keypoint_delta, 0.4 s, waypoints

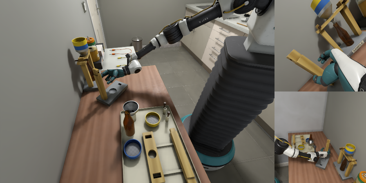R -215 469 595, -50 15 -85, -86 3 51, 49, tips 15 15 124, 24 79 126, 7 78 126, -10 40 66, -21 39 59. Base. Camera 619, -2 69 72, 100 3 0

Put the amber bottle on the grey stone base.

R522516514498430500493459502t501500500i500500500m500500500r500500500l500500499 B500500500
